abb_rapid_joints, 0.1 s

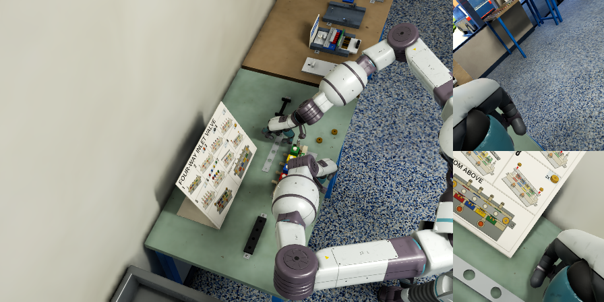R joints 111 53 -113 107 42 -50 74, 750 -232 37, 4 -1 -100, 100 5 4, 20, tips 24 30 134, 25 87 135, 9 54 93. L joints 119 38 -111 119 117 -44 -48, 492 -31 133, 0 -1 -100, 38 92 0, 25, tips 25 -27 133, 25 -90 136, 8 -55 93. Torso joints 503. Base. Camera 334 975 1772, 28 -50 -82, -91 -40 -7
T_ROB_R: MoveAbsJ [110.6,52.9,-113.3,107.2,42.3,-50.4,74.5], vmax, fine, tool0;
T_ROB_R: g_MoveTo 20.4;
T_ROB_R: Set_thumb [24.0,29.6,133.7];
T_ROB_R: Set_index [25.2,86.7,135.1];
T_ROB_R: Set_middle [8.8,54.1,93.3];
T_ROB_L: MoveAbsJ [119.1,37.8,-111.1,118.9,116.8,-43.8,-47.9], vmax, fine, tool0;
T_ROB_L: g_MoveTo 25.1;
T_ROB_L: Set_thumb [24.6,-26.6,133.0];
T_ROB_L: Set_index [24.8,-89.5,135.7];
T_ROB_L: Set_middle [8.5,-54.6,92.7];
Set_torso [503.4];
Set_base [0.0,0.0,0.0];

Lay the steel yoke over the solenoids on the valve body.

T_ROB_R: MoveAbsJ [109.8,52.7,-113.0,107.1,41.1,-51.5,76.4], vmax, fine, tool0;
T_ROB_R: g_MoveTo 21.0;
T_ROB_R: Set_thumb [24.0,28.7,133.4];
T_ROB_R: Set_index [25.2,86.2,135.1];
T_ROB_R: Set_middle [8.8,54.2,92.6];
T_ROB_L: MoveAbsJ [119.2,37.8,-111.1,119.0,116.8,-43.7,-47.8], vmax, fine, tool0;
T_ROB_L: g_MoveTo 25.5;
T_ROB_L: Set_thumb [24.7,-26.5,133.0];
T_ROB_L: Set_middle [8.5,-54.6,92.8];
